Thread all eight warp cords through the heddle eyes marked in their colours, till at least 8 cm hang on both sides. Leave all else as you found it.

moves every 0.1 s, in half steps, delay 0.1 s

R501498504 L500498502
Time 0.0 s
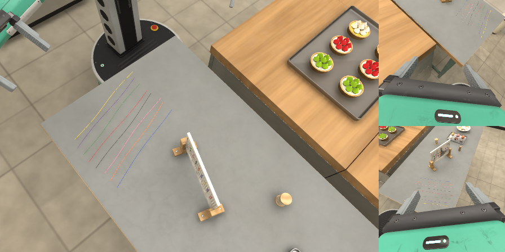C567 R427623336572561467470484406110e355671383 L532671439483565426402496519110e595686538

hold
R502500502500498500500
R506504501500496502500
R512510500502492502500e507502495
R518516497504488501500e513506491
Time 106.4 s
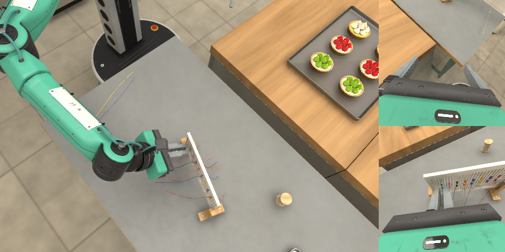C567 R509672309571564530539500408008e404634359 L532671439483565426402496519110e595686537

R496450501486500535500
R496450501486500535500
R498450502486502533512
R503456507484502534500
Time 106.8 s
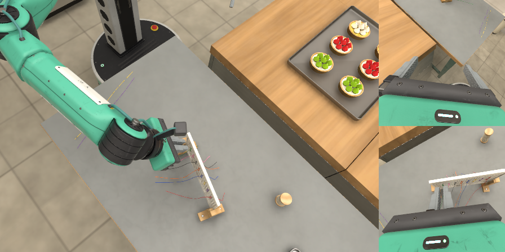C567 R509662309552582522538500408014e411623360 L532671439483565426402496519110e594686537

R512462510484500536500
R525472513486500535500
R538484517486500535500
R545498520486500533500
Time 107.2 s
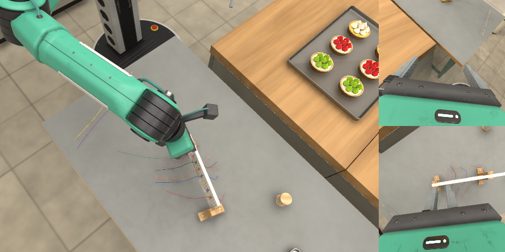C567 R514657311529595512538501408020e426613363 L532671439483565426402496519110e595686537

R543512522486500533500
R527532515486500531500e579490517
R509546506487500529500
R496542501492502520500
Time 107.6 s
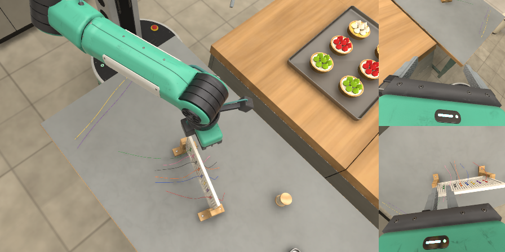C567 R520663314506600503538500407020e441610367 L533671439483565426402496519110e595686537

R494530501494502513500
R494514501
hold
hold
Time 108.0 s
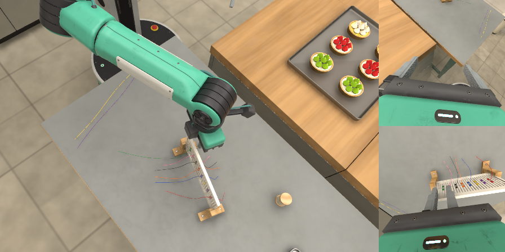C567 R519668314500600500537500407020e443611367 L532671439483565426402496519110e595686537

hold
R498510500
R496524501
R494536501
R494542501
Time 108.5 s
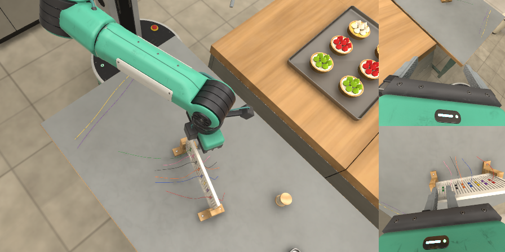C567 R519672314500600500537500407020e442613366 L532671439483565426402496519110e595686538

R496538501
R498526500
R498512502
hold
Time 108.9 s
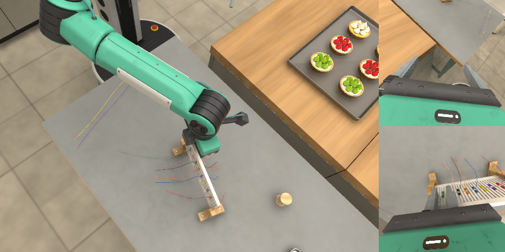C567 R519679313500600500537500407020e441616365 L532671439483565426402496519110e595686537

hold
R498498502500498500480
hold
hold
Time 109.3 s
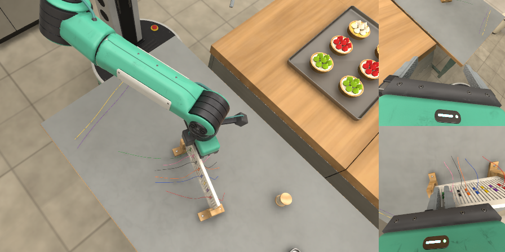C567 R518679313500600500538500407002e441616365 L532671439483565426402496520110e594686537

hold
R501496504
R507496507501498496500
R518496511504494491500
R531496514509488484500
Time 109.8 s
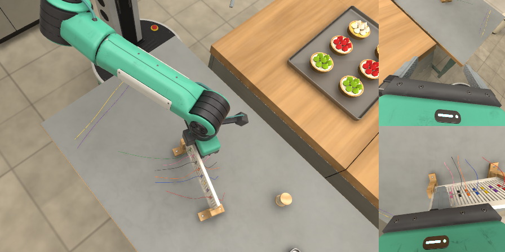C567 R519679314501600501538500408000e441616365 L532671439483565426402496519110e595686537

R544494518512482477500
R549496521513480475500
R549494523513480475500
R547494523513482475500
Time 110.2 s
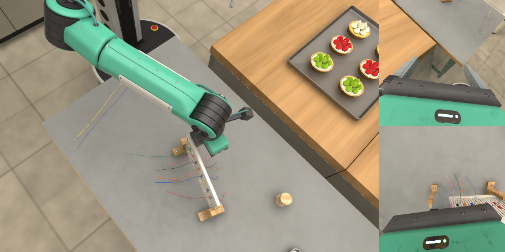C567 R528678317515598510549501413000e443620364 L532671439483565426402496519110e595686537

R547494521513482473500
R547494521513480473500
R545492522512482475500
R536494519511486482500
